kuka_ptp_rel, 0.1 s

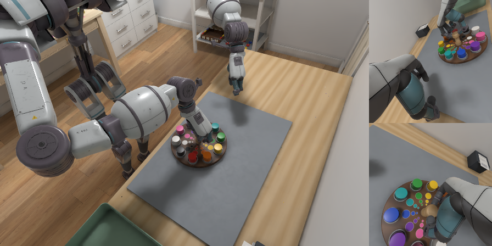R joints 80 33 -89 109 48 -85 93, 590 -8 78, -30 8 -95, 93 -22 -31, 15, tips 23 33 133, 26 82 134, 9 56 79. L joints 78 69 -84 109 82 -39 -12, 613 285 118, 0 0 -100, -65 76 0, 28, tips 24 -25 133, 25 -91 135, 9 -55 92. Torso joints 535. Base. Camera 930 -486 846, -42 50 -76, 82 56 -8

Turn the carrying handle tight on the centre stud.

R: PTP_REL {A1 -1.04, A2 -1.47, A3 1.56, A4 -0.96, A5 1.02, A6 -5.06, A7 11.50}
R: GRIP(0.0)
L: PTP_REL {A1 0.09, A2 0.04, A3 0.06, A4 0.05, A5 0.03, A6 -0.05, A7 -0.01}
L: GRIP(28.4)
